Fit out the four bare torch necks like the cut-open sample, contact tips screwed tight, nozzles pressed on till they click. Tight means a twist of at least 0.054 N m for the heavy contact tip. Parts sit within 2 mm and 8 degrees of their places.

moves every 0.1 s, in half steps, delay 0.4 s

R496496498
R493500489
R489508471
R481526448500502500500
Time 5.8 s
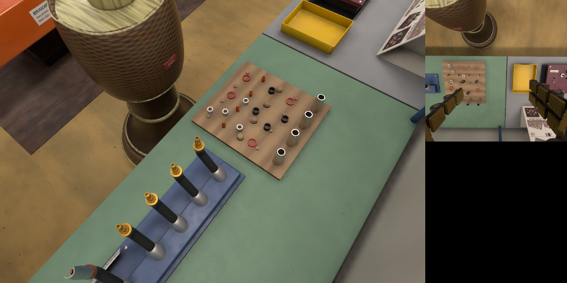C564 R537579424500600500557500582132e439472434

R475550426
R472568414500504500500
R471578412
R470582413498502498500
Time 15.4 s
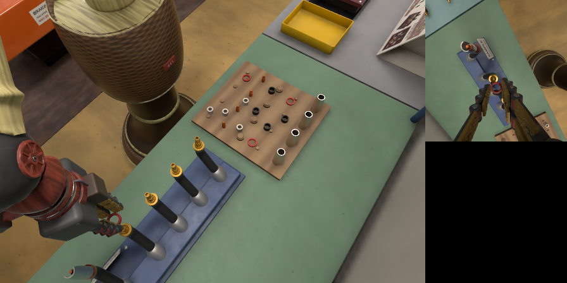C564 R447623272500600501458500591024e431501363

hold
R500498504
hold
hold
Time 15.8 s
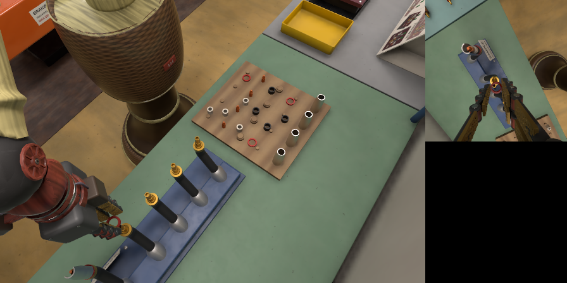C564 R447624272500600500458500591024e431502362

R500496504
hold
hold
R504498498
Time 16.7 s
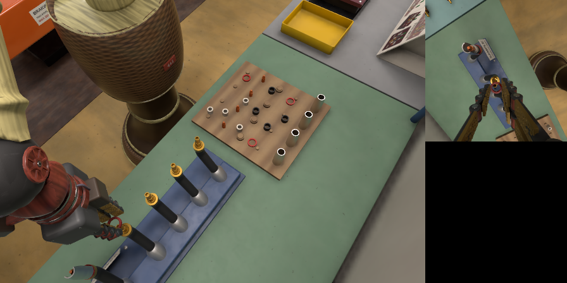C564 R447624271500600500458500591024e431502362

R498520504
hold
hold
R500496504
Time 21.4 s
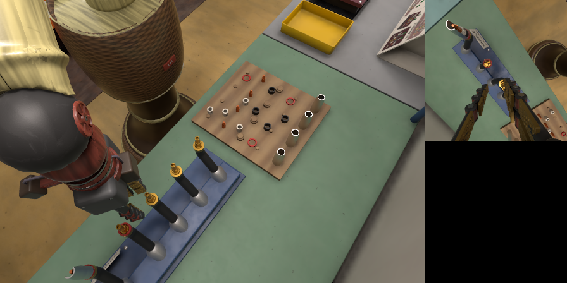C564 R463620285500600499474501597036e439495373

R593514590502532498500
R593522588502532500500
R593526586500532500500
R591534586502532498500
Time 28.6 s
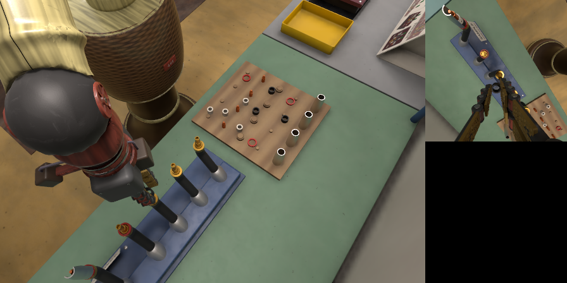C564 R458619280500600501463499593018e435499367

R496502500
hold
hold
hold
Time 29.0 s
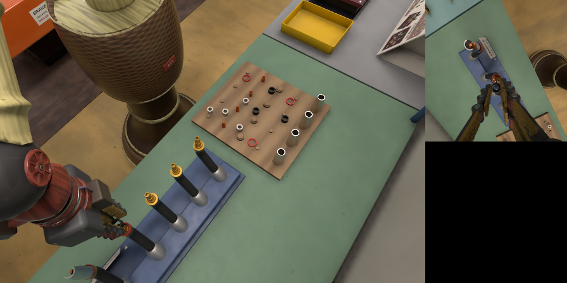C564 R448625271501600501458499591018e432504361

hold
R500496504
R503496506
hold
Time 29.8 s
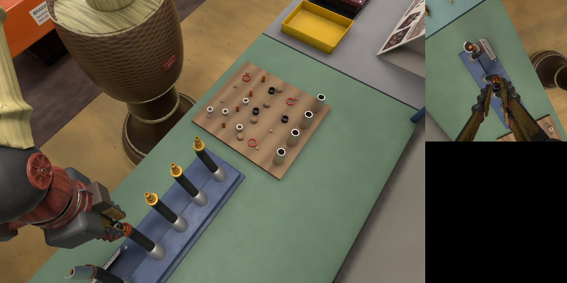C564 R448625271500600500458500591018e432503361

R498514504
R498524504
R500530504
R500530504
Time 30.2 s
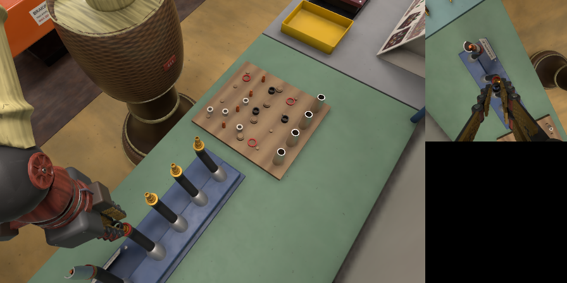C564 R448625271500600500458500591018e432504361

R500524504
R498518504
hold
hold
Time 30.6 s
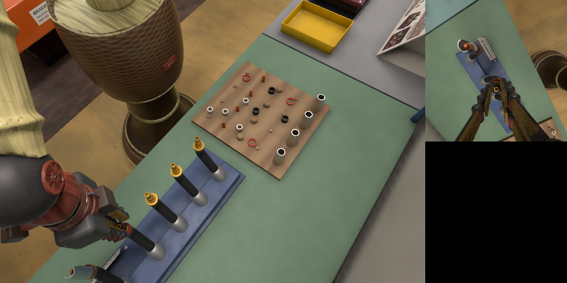C564 R448631271500600500458500591018e432506359

R500498502500500500514
R500498502500500500511
hold
hold
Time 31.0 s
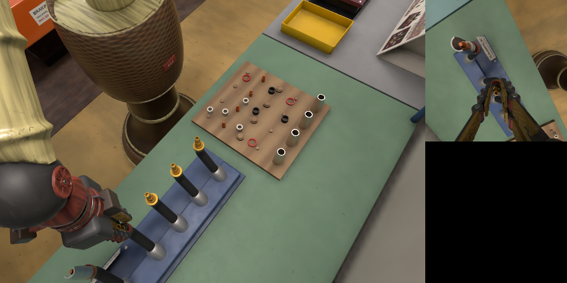C564 R448635271500600500458500591018e432507358

hold
hold
hold
hold
hold
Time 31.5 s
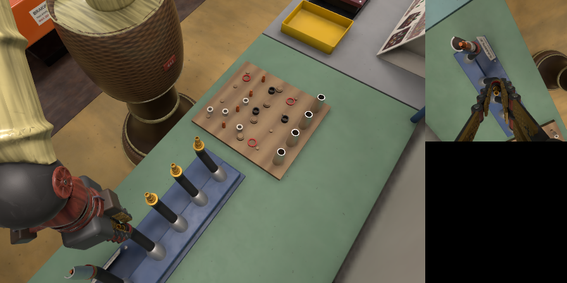C564 R448635271500600500458500591025e432508357

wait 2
R498474504
R503450508
R521430526500494500500
R541430554500486502497
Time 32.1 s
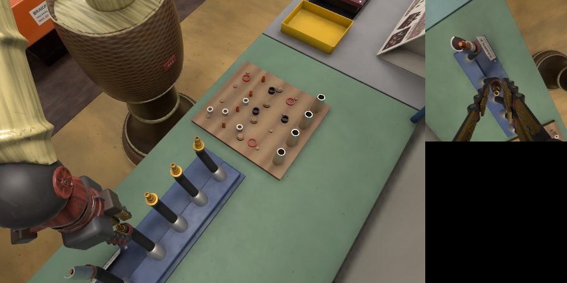C564 R448635271500600500458500591030e432508358

R562444576500480500500
R573464593500478500500
R580482601502476500500
R582488601502476500500
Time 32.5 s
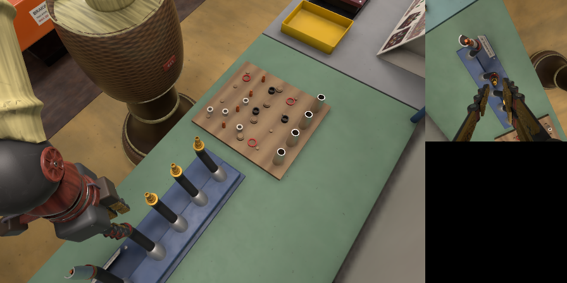C564 R452623276500600500454500589030e434500365

R580498601502474500500
R580504601502472500500
R580512603502472500500
R582520601502472498500
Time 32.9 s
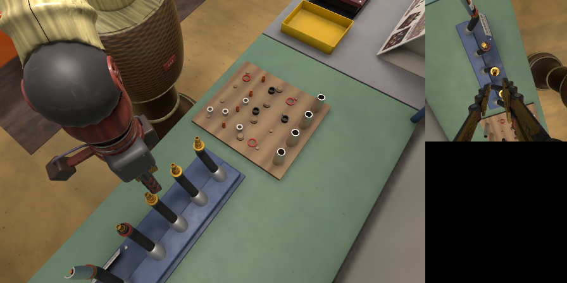C564 R469618296500600499439500580027e439491379

R580528599502472498500
R576540597502472498500
R573554591502472500500
R569566586502474500500
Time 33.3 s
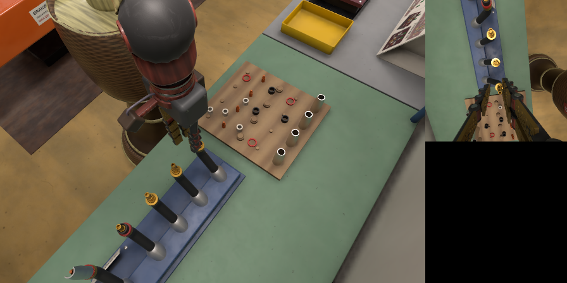C564 R486621317499600499425500566027e445488390

R561582574502476498500
R550594563502478498500
R535604547502480498500
R521604532502482498500
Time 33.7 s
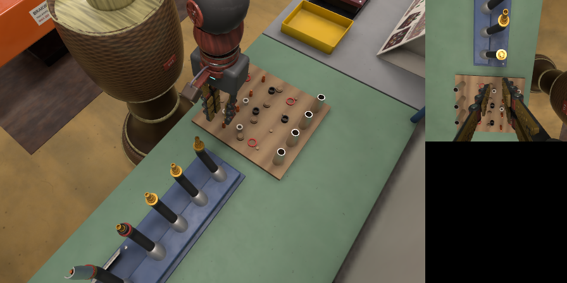C564 R500630334499600499414499551027e451489394

R510584517
R503556506
R498528502
hold
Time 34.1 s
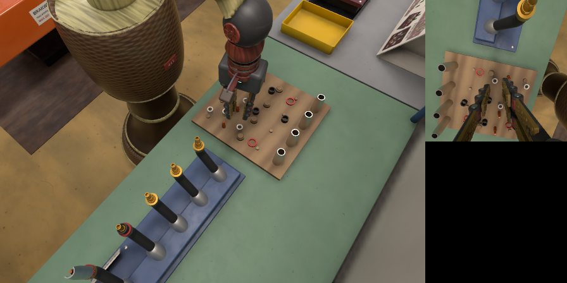C564 R510651346499600500407499537027e463497392

hold
hold
hold
hold
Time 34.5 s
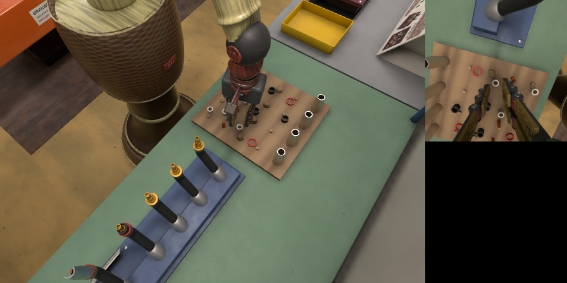C564 R511661347499600501406499535027e469504387

R500498498
hold
hold
hold
R498516500
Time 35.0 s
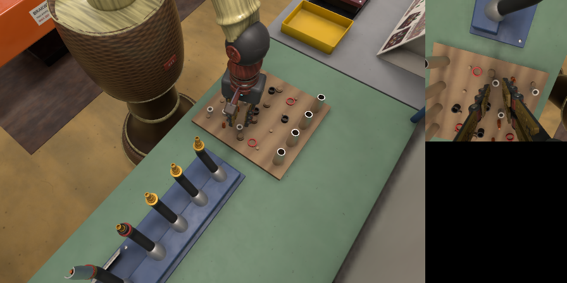C564 R511661347500600500406499535027e469505387

R498534498
R496540500
R498528500
R498514502
hold
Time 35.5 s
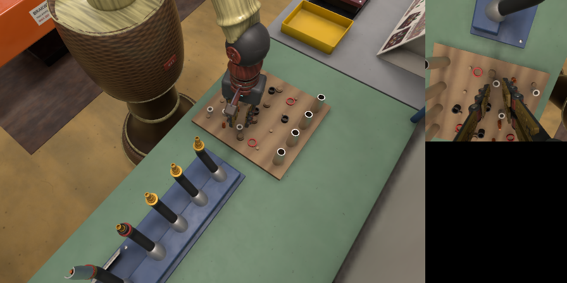C564 R511663347500600500406500535027e470505387

hold
R498498500498498498486
R498498500
R498498500500500500500
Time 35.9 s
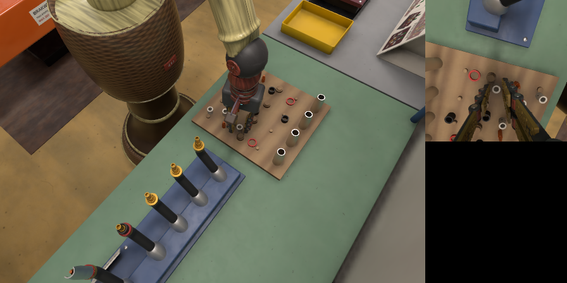C564 R511670347499600501406499535027e472510384

R498496500
hold
hold
hold
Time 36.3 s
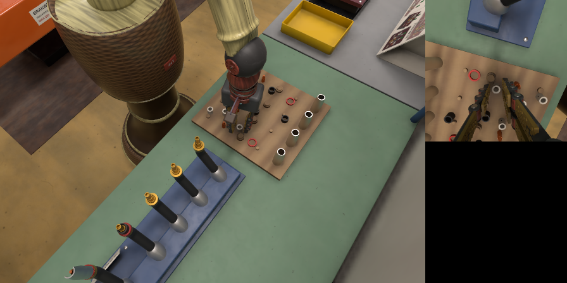C564 R511670347500600500406500534025e472510384

R498496502500500500494
hold
hold
hold
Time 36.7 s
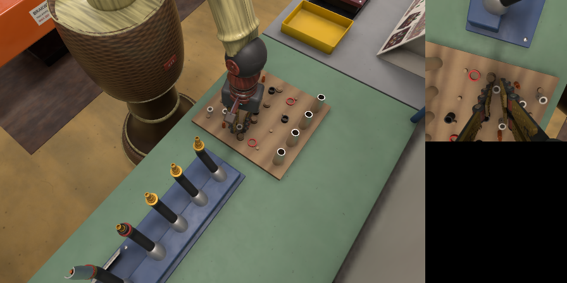C564 R511670347500600500406500534016e472510384

hold
hold
hold
hold
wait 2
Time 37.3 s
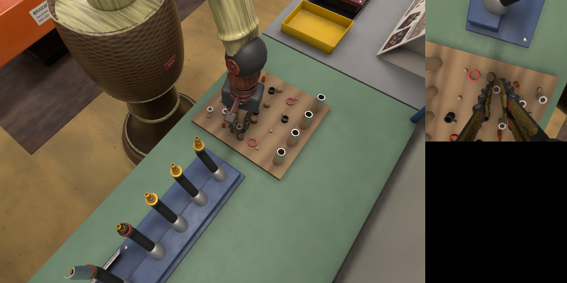C564 R511670347500600500406500534016e472510384

hold
R498474500500506500500
R498446500500510500500
R496410498500512500500
R494388499500514500500
R493372493500516500500
R489370489502518502500
R484370481502520502500
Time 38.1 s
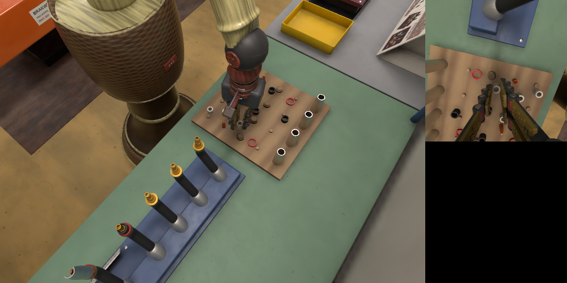C564 R510660347500600500408500540016e468503388

R479370474502520502500
R470374465502520502500
R462378455500520502500
R452390444500520500500
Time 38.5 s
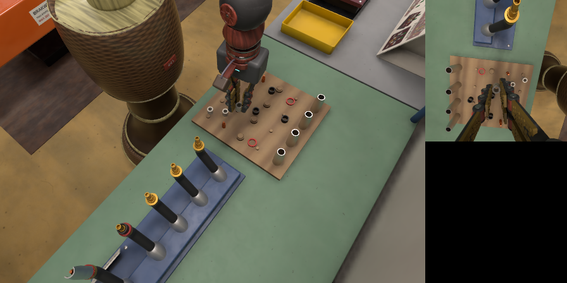C564 R509636345500600500413501550016e459493396

R443400433500522500500
R432422420500522502500
R423442409500522502500
R416468402500520502500
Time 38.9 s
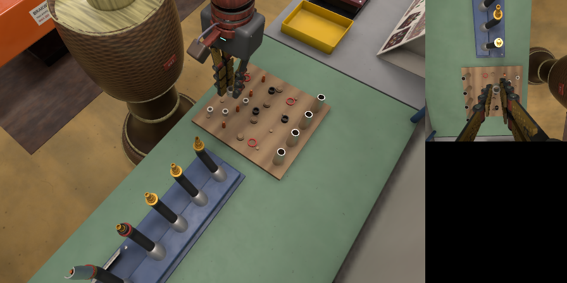C564 R503611337501600500421501562016e448483403

R414488398500520502500
R414510400498520502500
R414524402498520502500
R417538406498520502500
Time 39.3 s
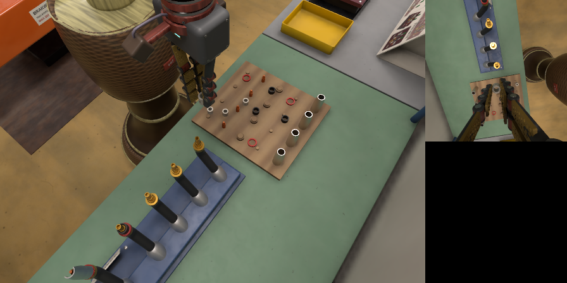C564 R488596320501600500432500574016e440480402

R419548407498518502500
R423558411496516502500
R426564415496516500500
R432570424496514500500
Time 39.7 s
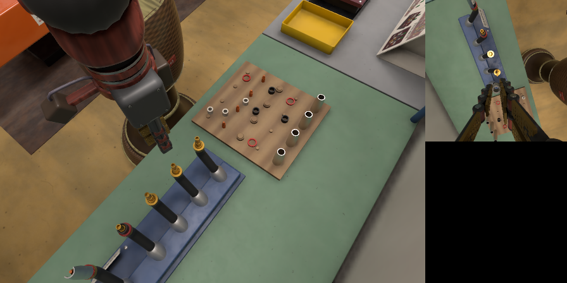C564 R471599299501600501444499583016e437484389

R439572433498512500500
R457560454498508502500
R475544474
R489522491
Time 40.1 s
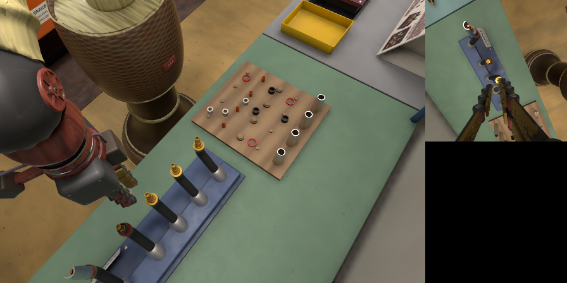C564 R453614278501600501455499589016e433497369

hold
hold
hold
hold
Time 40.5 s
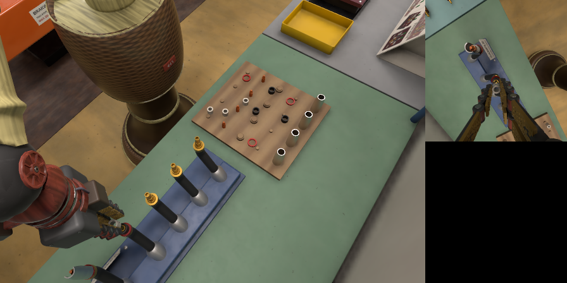C564 R447624270500600501458499591016e432503361

hold
hold
R500496504
hold
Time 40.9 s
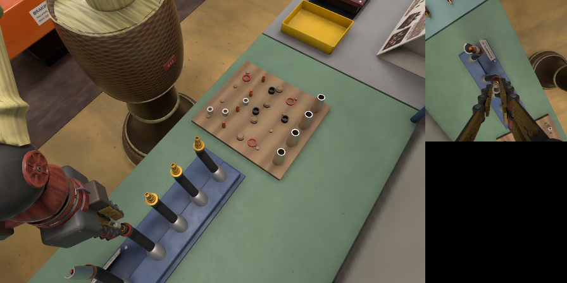C564 R447624271500600500458499591016e432503361

hold
hold
R500498504
R502502504
R502504504
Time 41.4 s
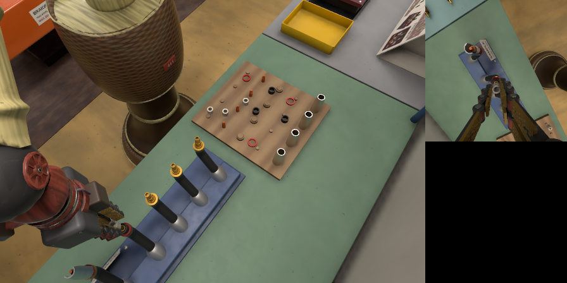C564 R447624271500600500458499591016e432503361

R500506504
R500506504
R498508504
R500506502
R500506502
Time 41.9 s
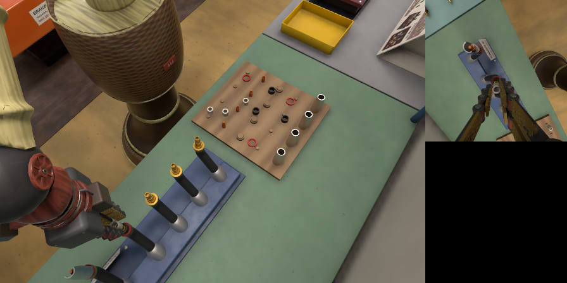C564 R448625271500600501458499591016e432504361

R500506504
R498508504
R498508504498500498500
R500508502
